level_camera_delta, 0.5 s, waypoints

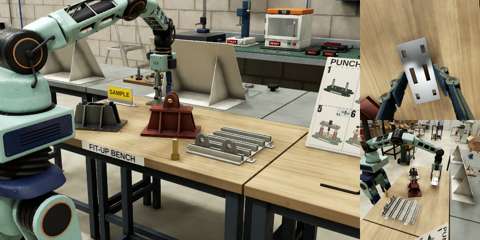R -61 415 1621, 1 100 -1, 54 0 84, 57. Base. Camera 470, 0 29 96, 100 -1 0

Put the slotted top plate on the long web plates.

R357429403500474501490
